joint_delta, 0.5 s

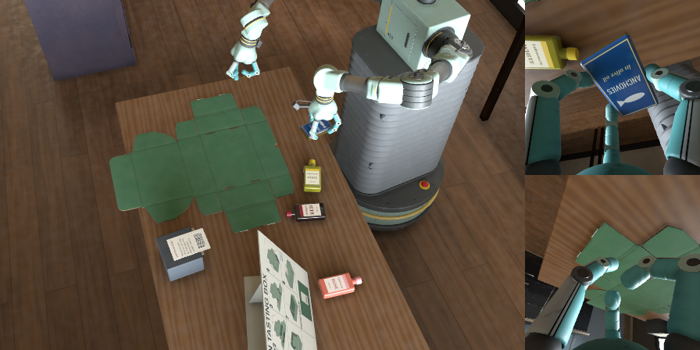R joints 99 27 -99 74 -120 89 112, 665 -175 105, 30 0 -95, 0 100 0, 9, tips 0 0 146, 16 10 108, -16 9 108. L joints 115 33 -118 99 -97 87 -54, 510 180 103, 0 0 -100, 6 -100 0, 61, tips 0 51 147, 28 -17 145, -28 -17 145. Torso joints 246. Base. Camera 1262 1292 1586, -26 -55 -80, -91 42 1

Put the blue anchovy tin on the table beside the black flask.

R500501500501500500500499t500499501i500500500m500500500 L501499500500500500501485t500477496i495516496m505515496 B504599446
